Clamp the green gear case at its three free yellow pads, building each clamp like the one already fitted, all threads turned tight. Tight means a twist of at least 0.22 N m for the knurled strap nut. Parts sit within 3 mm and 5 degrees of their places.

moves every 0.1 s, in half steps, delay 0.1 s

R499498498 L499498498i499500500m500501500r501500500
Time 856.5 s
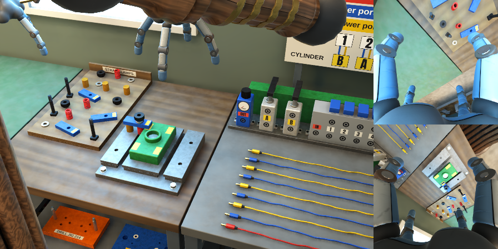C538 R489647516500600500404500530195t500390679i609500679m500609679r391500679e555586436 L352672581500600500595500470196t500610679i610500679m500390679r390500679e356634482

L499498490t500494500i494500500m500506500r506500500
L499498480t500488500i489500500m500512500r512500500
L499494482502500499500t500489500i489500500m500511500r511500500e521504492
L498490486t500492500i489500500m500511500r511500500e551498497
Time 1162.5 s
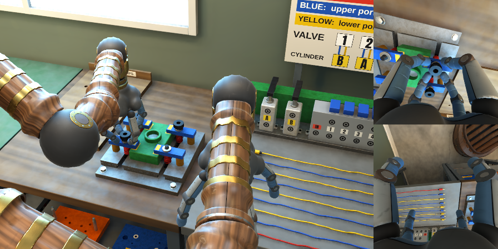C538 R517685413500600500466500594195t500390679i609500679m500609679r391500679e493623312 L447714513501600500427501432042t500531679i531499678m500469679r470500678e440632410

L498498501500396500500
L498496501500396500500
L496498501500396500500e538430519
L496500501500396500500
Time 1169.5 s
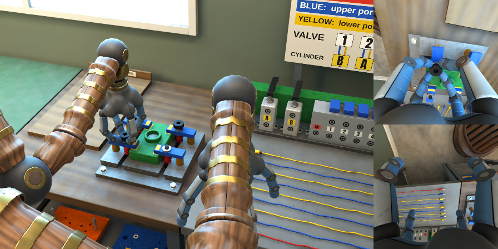C538 R517685413500600500466500594195t500390679i609500679m500609679r391500679e493624312 L447714513500600501445500583027t500524678i523499678m499477678r477500677e407669419

hold
hold
Lt500485492i480501489m500522488r519499490e514492498
Lt500495498i493500497m500508497r507500497e521484494
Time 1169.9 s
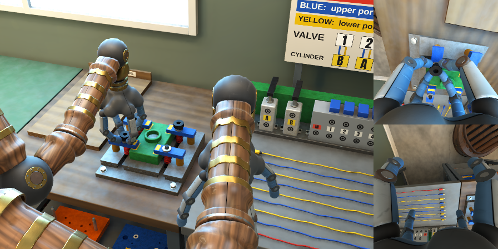C538 R517685413500600500466500594195t500390679i609500679m500609679r391500679e493624312 L447714513500600501445499583027t500524678i523499678m499477678r477500677e407669419

L496494501500498500500t500501500i501500500m500499500r499500500
L496496501500494500500t500501500i501500500
L496496501500488500500t500501499i501500499m500499499r499500499
L496498501500476500500t500502499i502500499m500498499r498500499
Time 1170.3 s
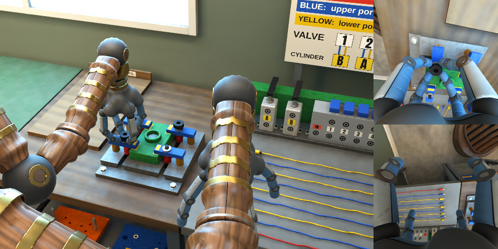C538 R517685413500600500466500594195t500390679i609500679m500609679r391500679e493624312 L447714513500600501443499582032t500526679i526499678m499475679r475500678e410666418

L496500501500444500500t500503499i503500499m500497499r497500499
L498500501499412498500t500503500m500497500r497500500e565436470
L500498500499398498500m500499500
L498498501500394500500i501500501m500498501r500500501
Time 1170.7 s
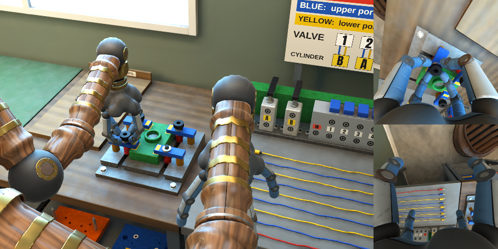C538 R517685413500600500466500594195t500390679i609500679m500609679r391500679e493624312 L447714513501600501415500553037t500529678i528499677m499472678r472500677e418659414

L496500501500394500500i501500501r499500501e566424483
L496500501500396500500t500501501i501500501m501498500r499500501
L498498501500396500500i501501501
L498498501500396500500r499500500e556422500
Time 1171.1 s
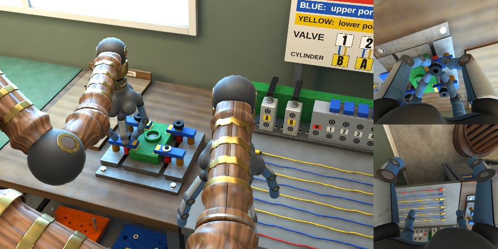C538 R517685413500600500466500594195t500390679i609500679m500609679r391500679e493624312 L447714513501600501403501475040t500530678i529499678m499471679r471500678e433642410

L498498501500396500500r499500500
L498498501500396500500
L498498501500396500500
L496500501500396500500e544428517
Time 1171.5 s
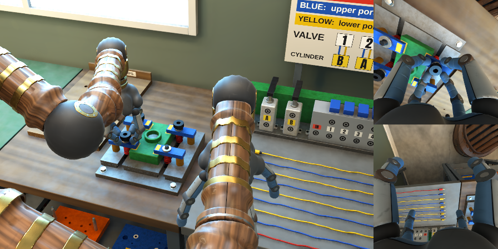C538 R517685413500600500466500594195t500390679i609500679m500609679r391500679e493624312 L447714513501600501450501413041t500530679i530500679m500470678r470500679e444626410

L498500501500396500500
L498498501500396500500
L498498501500396500500
L498498501500396500500e533432531
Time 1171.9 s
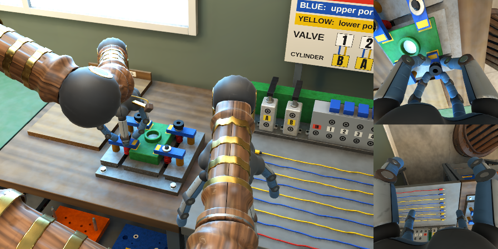C538 R517685413500600500466500594195t500390679i609500679m500609679r391500679e493624312 L447714513500600501527501404041t500530679i530500679m500470678r470500679e452610414

L496498501500396500500
L496498501499396498500
L498500501499396498500
L498498501500396500500e523438539
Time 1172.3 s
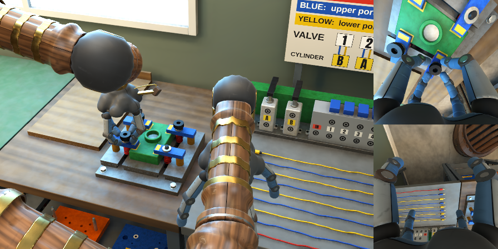C538 R517685413500600500466500594195t500390679i609500679m500609679r391500679e493624312 L447714513501600501588500452041t500530679i530500679m500470678r470500679e459596421

L498498501500394500500
L498498501500394500500
L496500501500396500500
L496498501500396500500e515442548
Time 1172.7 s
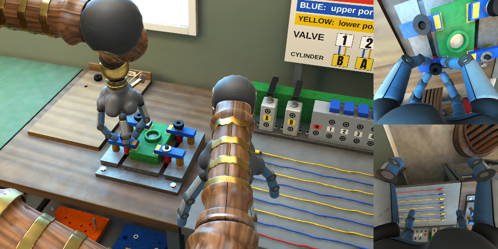C538 R517685413500600500466500594195t500390679i609500679m500609679r391500679e493624312 L447714513500600501595499530041t500530679i530500679m500470678r470500679e463583429

L498498501499396498500
L499500502499396498500
L496500501500396500500
L498498501500404500500
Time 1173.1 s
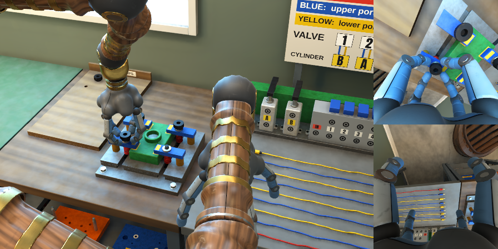C538 R517685413500600500466500594195t500390679i609500679m500609679r391500679e493623312 L447714513501600501545499589041t500530679i530500679m500470678r470500679e466571440

L498498501498440501500
hold
L496500501500498500500
L496500501
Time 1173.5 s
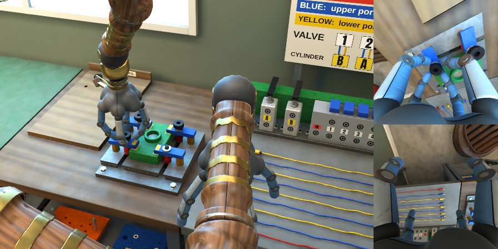C538 R517685413500600500466500594195t500390679i609500679m500609679r391500679e493623312 L447714513500600501500499600041t500530679i530500679m500470678r470500679e467565447

hold
hold
hold
L496502501
hold
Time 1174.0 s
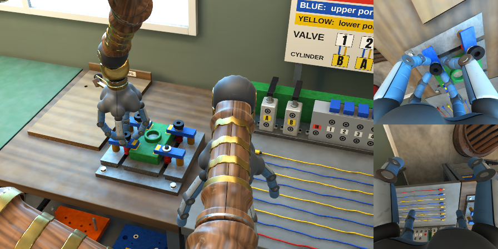C538 R517685413500600500466500594195t500390679i609500679m500609679r391500679e493623312 L447714513500600501501499600041t500530679i530500679m500470678r470500679e467565447

hold
hold
Lt500495500i495500500m500504500r504500500
L498500501500502500500
L498500501500504500500t500495500i494500500r505500501
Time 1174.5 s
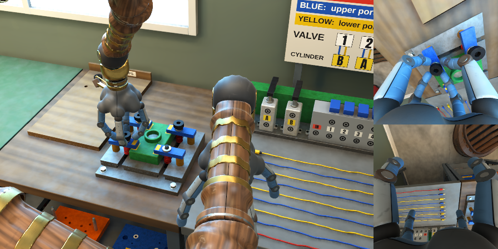C538 R517685413500600500466500594195t500390679i609500679m500609679r391500679e493623312 L447714513500600501501499600037t500528679i528500679m500471678r471500679e467565447

L496500501500506500500t500495500i494500500m500504500r505500500
L496500501500518500500t500499500i494500500m500504501r505500500
L496500501500536500500t500499499i498500499m500499500r502500499e497532466
L498502501500558500500t500491495i488500493m500510494r512500493e493558442
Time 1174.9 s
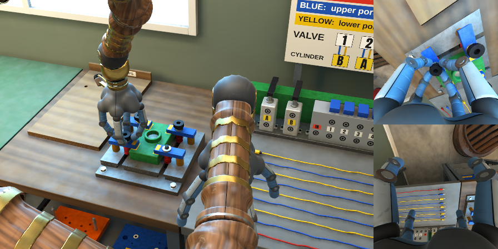C538 R517685413500600500466500594195t500390679i609500679m500609679r391500679e493623312 L447714513500600501512499599031t500525680i524500680m500474680r474500680e466566445

L498502501500576500500t500483492i477501487m500520488r523499487
L498500501500582500500t500479489i471501482m500528484r530499482
L496498501500584500500t500481489i471502482
L496498501500584500500
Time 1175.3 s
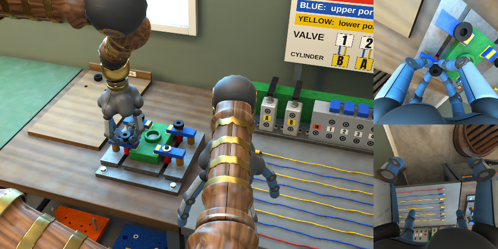C538 R517685413500600500466500594195t500390679i609500679m500609679r391500679e493623312 L447714513500600501563499578027t500522678i523499679m500475678r476500678e465578434

L496498501500584500500r529499483
L496498501500584500500m501527484
L496498501500578500500
L496498501500548500500
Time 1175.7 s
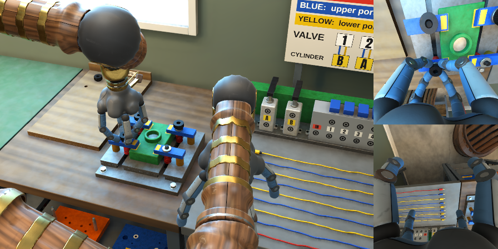C538 R517685413500600500466500594195t500390679i609500679m500609679r391500679e493623312 L447714513500600501597500525027t500522678i523499679m500476678r476500678e462588426

hold
hold
hold
L496500501i472503483r529498483
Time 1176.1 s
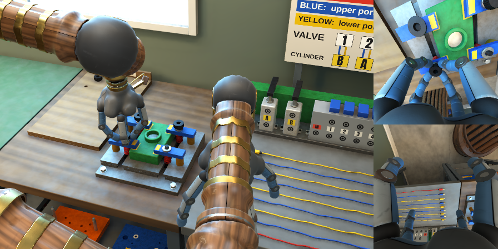C538 R517685413500600500466500594195t500390679i609500679m500609679r391500679e493623312 L447714513500600501599500511027t500522678i523499679m500476678r476500678e460592423

L496502501500496500500
L496502501498482501500
L496500501498472501500e510480522
L496494501500478500500
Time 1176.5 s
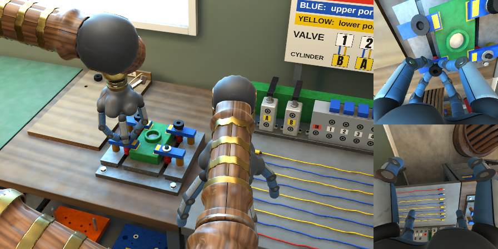C538 R517685413500600500466500594195t500390679i609500679m500609679r391500679e493623312 L447714513500600501598500520027t500522678i523500679m501476678r476500678e461591424

L496488501500494500500
L498488501500520500500
L498488501500542500500
L496488501502550499500
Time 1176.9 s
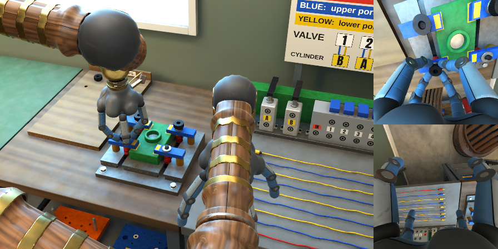C538 R517685413500600500466500594195t500390679i609500679m500609679r391500679e493624312 L447714513500600500599500516027t500522678i523500679m501476678r476500679e461590425

L496488501500550500500
L497488503500550500500i471503482m499527484r528499483
L497488503500550500500t500481489i471500482m499526484r529500483
L496488501500550500500
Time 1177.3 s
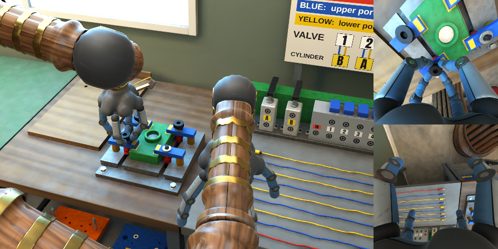C538 R517685413500600500466500594195t500390679i609500679m500609679r391500679e493623312 L447714513500600501597500478027t500522678i523500679m500476678r476500679e459596421

L496488501500550500500e491520490
L496488501500550500500e491520490
L497488503500550500500e489526490
L496488501500550500500e489524489
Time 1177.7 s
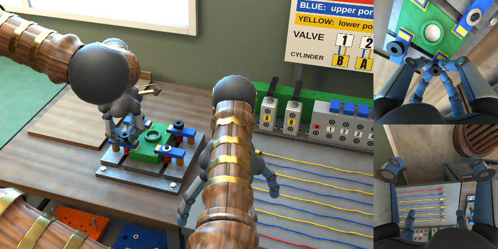C538 R517685413500600500466500594195t500390679i609500679m500609679r391500679e493623312 L447714513500600501582501443027t500522678i523499679m500476678r476501679e456602417

L496488501502550499500
L497488503501550498500
L497488503500550500500
L497488503500550500500
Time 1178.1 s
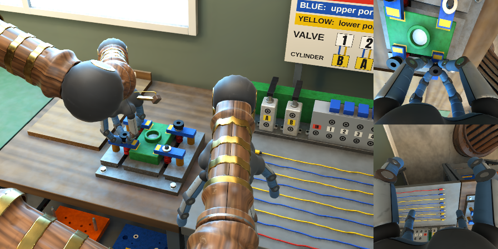C538 R517685413500600500466500594195t500390679i609500679m500609679r391500679e493623312 L447714513500600501554501416027t500522678i523499679m499476678r476501679e453609414

L497488503500550500500
L497488503500550500500
L497488503500550500500
L497488503502550499500
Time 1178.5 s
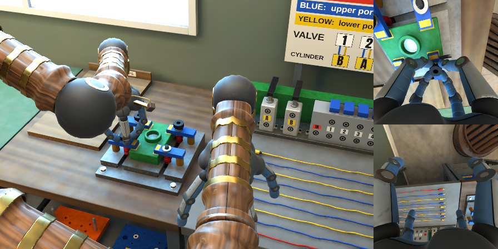C538 R517685413500600500466500594195t500390679i609500679m500609679r391500679e493623312 L447714513500600500519500402027t500522678i523499679m499476678r476501679e449617412

L497488503502550499500e484526496
L497488503500556500500e485528498
L497488503500564500500
L497488503499568498500
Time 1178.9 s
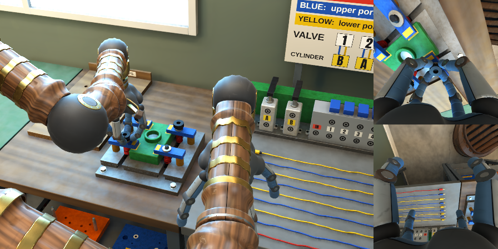C538 R517685413500600500466500594195t500390679i609500679m500609679r391500679e493623312 L447714513500600501477500403027t500522678i522499679m499476678r476501679e445624410

L497488503499568498500
L497488503502566499500
L497488505502566499500
L497488505500568500500e475540507
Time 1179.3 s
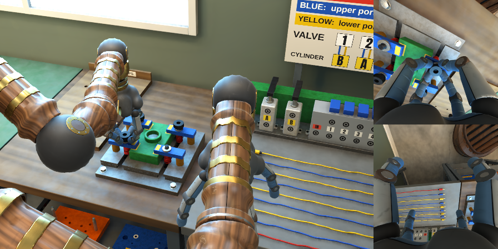C538 R517685413500600500466500594195t500390679i609500679m500609679r391500679e493624312 L447714513500600501433501426027t500522678i522498679m498476678r476502679e437635409

L497488505500566500500
L497492505500556500500
L497494505499546498500
L499498504501540498500
